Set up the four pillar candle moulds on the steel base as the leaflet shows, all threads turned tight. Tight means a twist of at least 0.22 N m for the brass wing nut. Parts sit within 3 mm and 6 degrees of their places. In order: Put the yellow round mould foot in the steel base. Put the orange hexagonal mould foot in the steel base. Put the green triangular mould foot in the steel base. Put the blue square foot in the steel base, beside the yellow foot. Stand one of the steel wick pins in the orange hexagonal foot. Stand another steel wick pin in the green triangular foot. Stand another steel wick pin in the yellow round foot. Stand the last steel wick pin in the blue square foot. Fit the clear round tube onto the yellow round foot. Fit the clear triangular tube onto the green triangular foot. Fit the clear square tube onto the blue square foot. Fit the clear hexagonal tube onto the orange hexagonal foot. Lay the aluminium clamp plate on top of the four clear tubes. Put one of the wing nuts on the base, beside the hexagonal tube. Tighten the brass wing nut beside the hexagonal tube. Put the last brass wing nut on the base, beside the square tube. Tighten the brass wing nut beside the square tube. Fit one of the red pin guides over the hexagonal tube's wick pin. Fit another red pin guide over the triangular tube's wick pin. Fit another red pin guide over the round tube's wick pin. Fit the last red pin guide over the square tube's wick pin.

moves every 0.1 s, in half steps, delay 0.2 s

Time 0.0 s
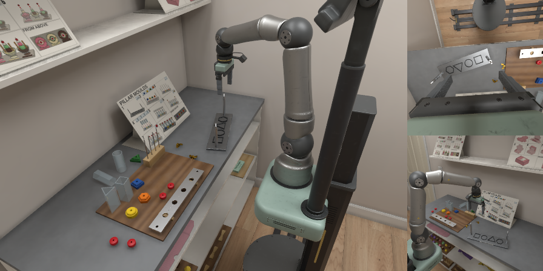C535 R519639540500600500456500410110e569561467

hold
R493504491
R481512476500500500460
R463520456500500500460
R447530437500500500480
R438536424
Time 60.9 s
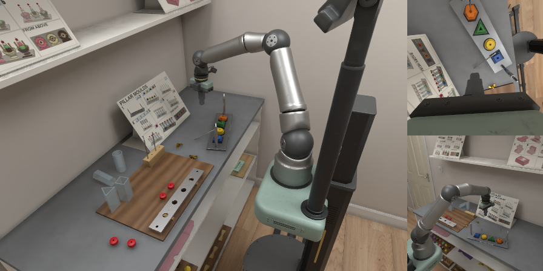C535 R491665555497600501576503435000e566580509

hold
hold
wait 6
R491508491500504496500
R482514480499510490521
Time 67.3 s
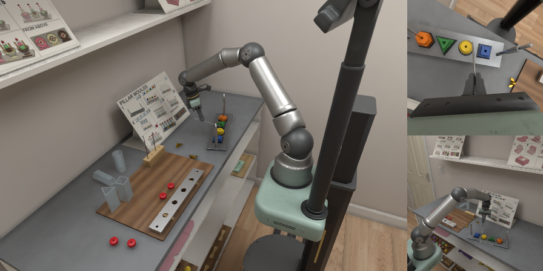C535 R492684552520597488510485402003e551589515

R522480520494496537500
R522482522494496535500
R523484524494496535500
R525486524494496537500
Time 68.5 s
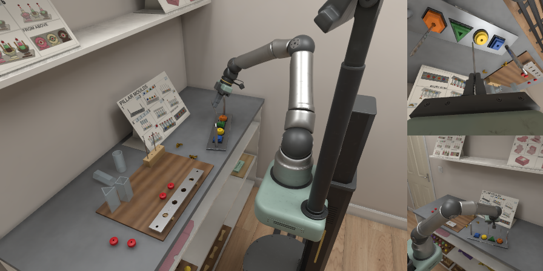C535 R508673566444579477530493405003e600592521

R531492529498498534500
R531502525499498524500
R524512520499500514500
R513510511499500506500
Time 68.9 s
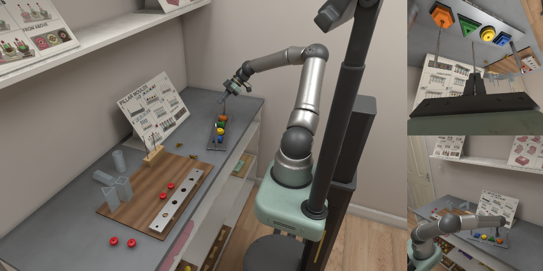C535 R515672572427564475532500405003e615603524

hold
hold
hold
hold
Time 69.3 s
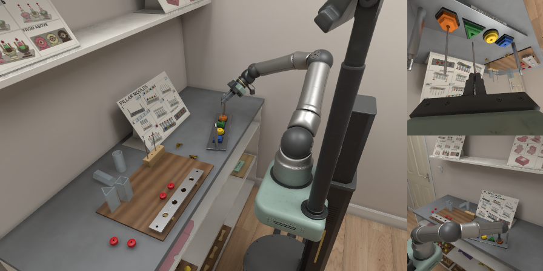C535 R517673574425561475532500405003e617605525

R502520498502500500500
R502538498
R502542500
R500536500
R500532500
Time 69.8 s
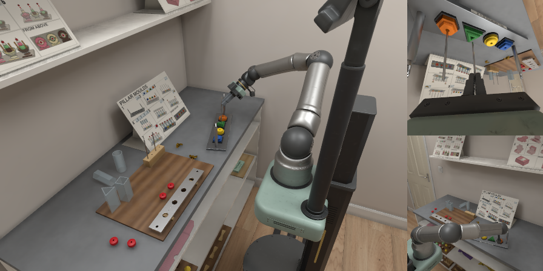C535 R517680573425562475532501405003e618608526

R500528500
R500516500
R500504498500498500500
hold
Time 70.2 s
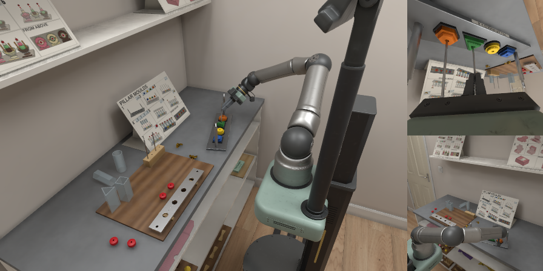C535 R517685573425562475532501405003e618611528

hold
R500504500500500500517
hold
hold
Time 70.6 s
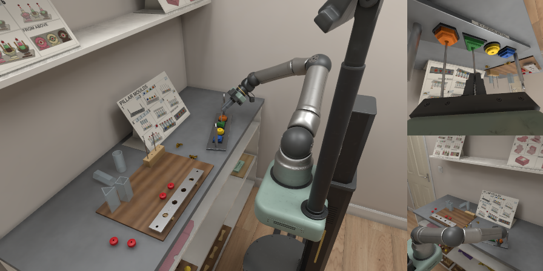C535 R517685573425561475533502406006e618612528

R500498500
R500486500
R500468500
R500446500
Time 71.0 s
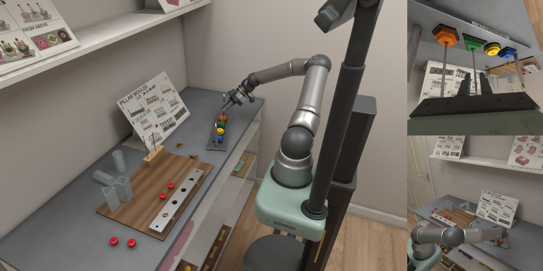C535 R517685573425561475533501406020e618611528

R500426502
R485426490500502496500
R458446468497504492500
R435468451496506484500
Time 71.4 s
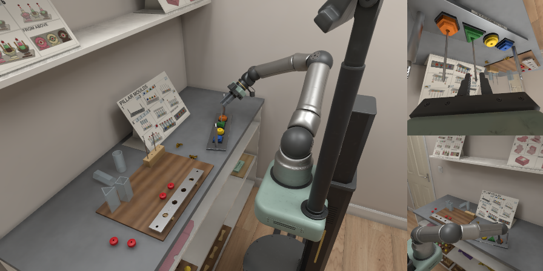C535 R516670573426562476532501405020e616603523

R424482442496512476500
R417490436493516471500
R417496436493518467500
R417498436494520466500
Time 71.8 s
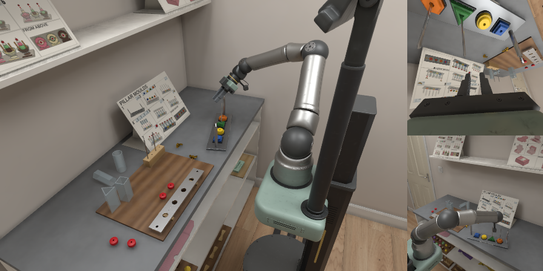C535 R502666562433571478525494403020e601588517

R417498436497520468500
R419500436499522468500
R417500438499522468500
R417498436499522470500
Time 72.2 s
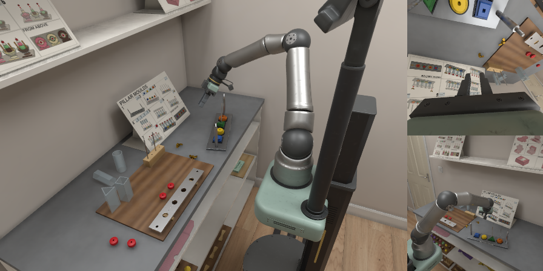C535 R484665548450585483508485401020e577578508

R417500436501524470500e406496470
R419500436503524470500
R419502436503524470500
R417502436503524472500
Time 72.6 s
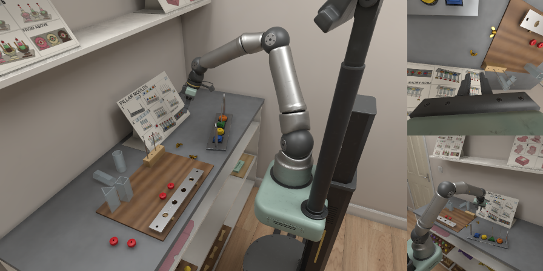C535 R465665535469594490487485402020e556576501

R417502436505524471500
R417506436507524473500
R417510434508522477500
R430516445506516483500
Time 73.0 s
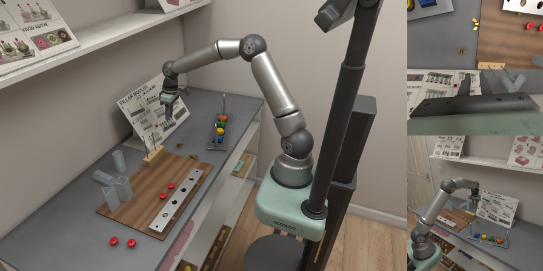C535 R445666519492600497465495407020e533583495

R450520463503510492500
R472518479
R491508493500500500500
hold
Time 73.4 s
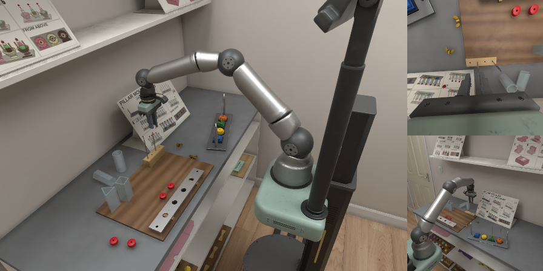C535 R433669511500600500457500410020e519591491

hold
hold
hold
R500516500
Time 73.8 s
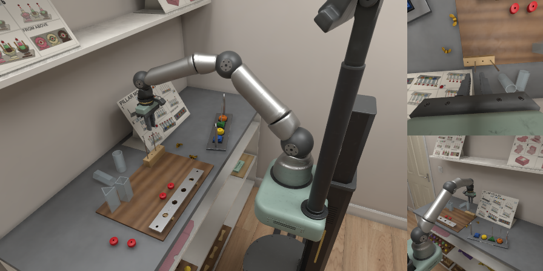C535 R433670510500600500457500410020e519592491

R500532500
R500548500
R500556500
R500548500
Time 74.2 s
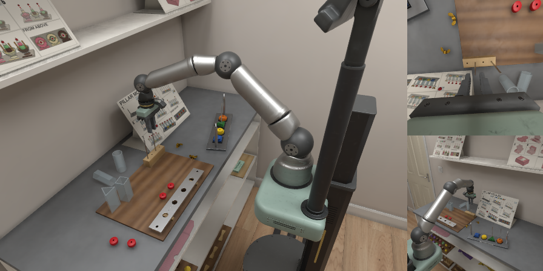C535 R433676511500600500457500410020e518593492

R500530500
R502514500
hold
hold
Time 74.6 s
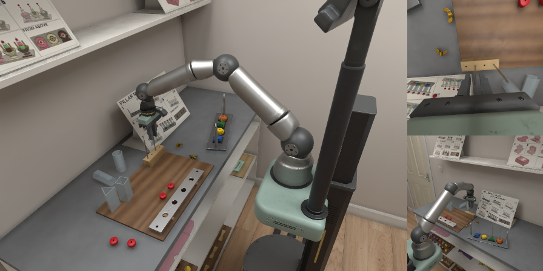C535 R433683510500600500457500410020e517595493

R500500500500500500480
R498500500
hold
hold
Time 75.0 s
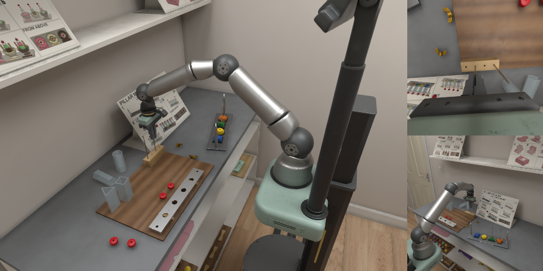C535 R433683511500600500457500410004e517595493

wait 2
R500482500
R500462500
R500446500e512490501
R504442504e514486501
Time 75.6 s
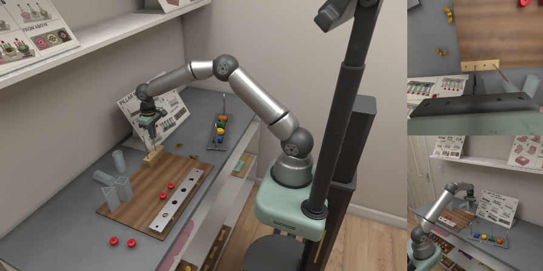C535 R433681511500600500457500410004e518594492

R524446516
R547458525
R570472539
R586482549
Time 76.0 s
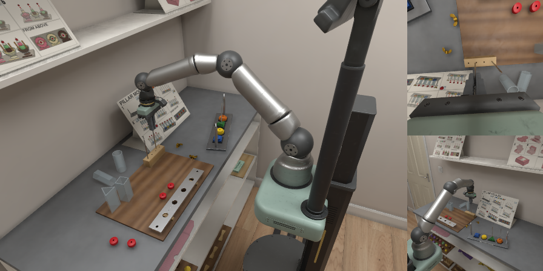C535 R436669513500600501457500410004e524588492

R592490553
R592494553500500500500
R592498553500500502500
R592498553
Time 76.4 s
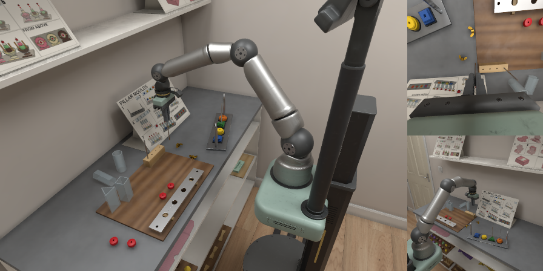C535 R455666523499600500457500410004e539579493

R592500553
R592500553500500500500
R592502553
R592502553e553484503
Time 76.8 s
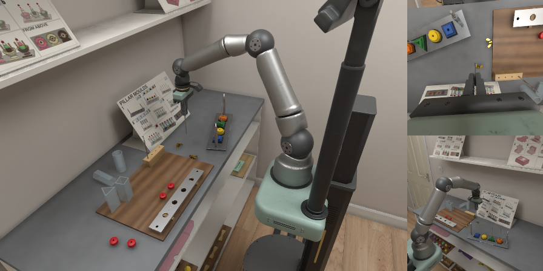C535 R476666534498600501457500410004e552573492

R592504555500500502500e551488503
R594506555
R592510551
R585514547
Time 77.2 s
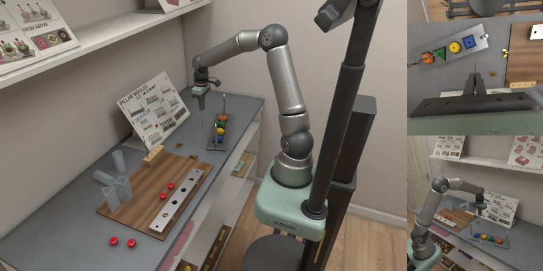C535 R499666547497600501457499410004e562570492

R564518538
R541520524
R517514510
R504504504
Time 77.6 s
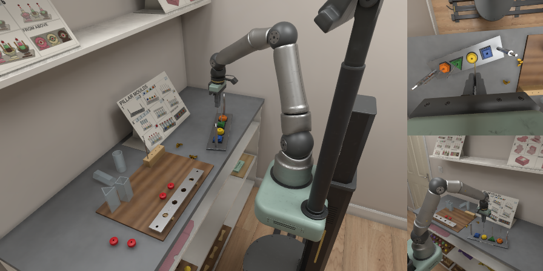C535 R513670555497600501457499410004e567570494

R500500500
hold
hold
R500518500500502502500
R500536500
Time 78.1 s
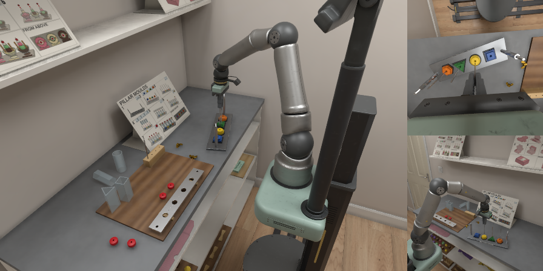C535 R514671556497600501457499410004e567570494

R502540500
R500534500
R500530500
R500526500
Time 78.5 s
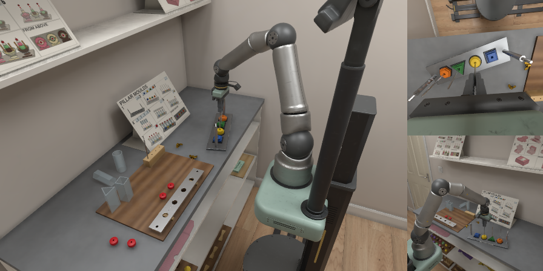C535 R514679556496600501456499410004e566572497

R500516500
hold
hold
R500500500500500500516
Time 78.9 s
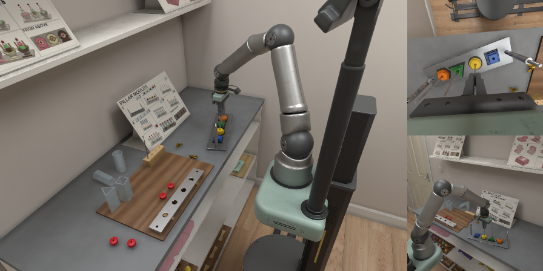C535 R514682556496600501456499410004e566573499

hold
hold
hold
R500490500
R500472500
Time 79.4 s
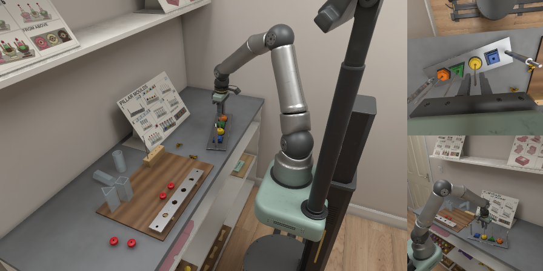C535 R514682556496600501456499410020e566573499

R498454498
R494444497
R476446484
R448460463
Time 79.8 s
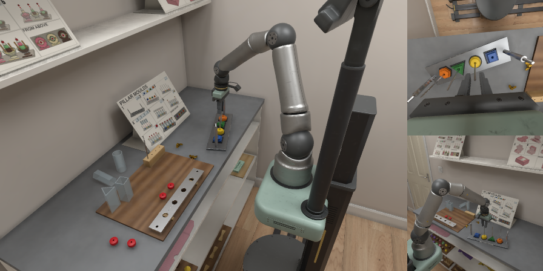C535 R514675555496600501456499410020e567570494

R426474447
R418484442
R416490442500500498500
R414494443e466510504
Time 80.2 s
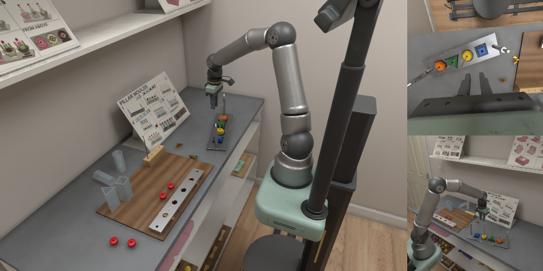C535 R502667547496600501456499410020e562569490

R416496442e464512506
R415496440
R413498441
R413498441498500498500
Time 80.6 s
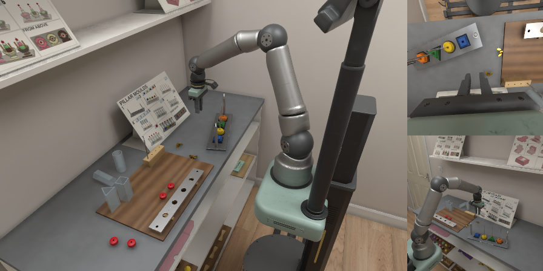C535 R480665533497600501456500410020e554571490

R415500440
R415500440
R415498440500500500500
R416500442
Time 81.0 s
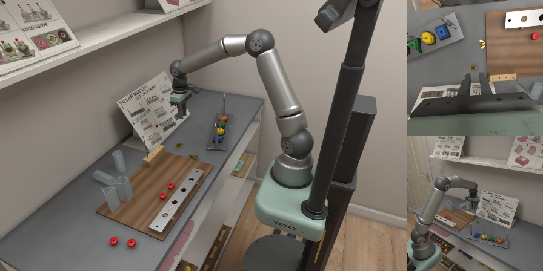C535 R463665522498600500456499410020e542576491

R416502442
R416502442500500500500
R415506440500500498500
R416512442
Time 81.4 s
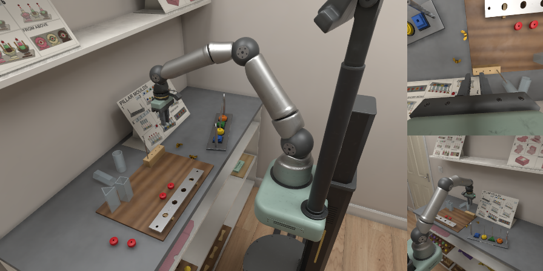C535 R442665507499600500456499410020e528583489

R429516451e441546490
R452520467
R476516482
R491508493
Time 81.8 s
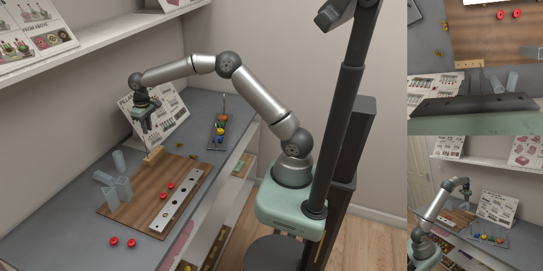C535 R428668498500600500456500410020e515593486

hold
R500500502
hold
hold
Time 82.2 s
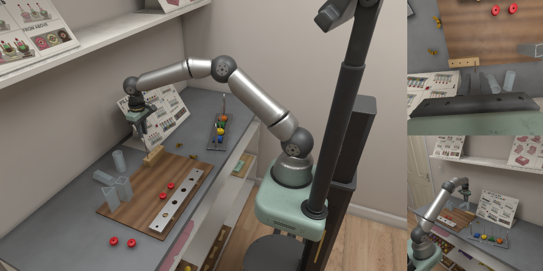C535 R426669496500600500456500410020e514594486

R500514500
R500532500
R500550500500498500500
R500558500
R500548500
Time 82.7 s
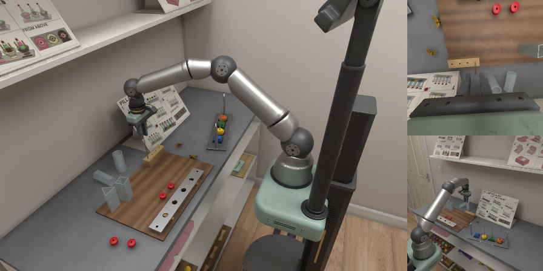C535 R426676496500600500457500410020e513595487

R500530500
R500514500
hold
hold
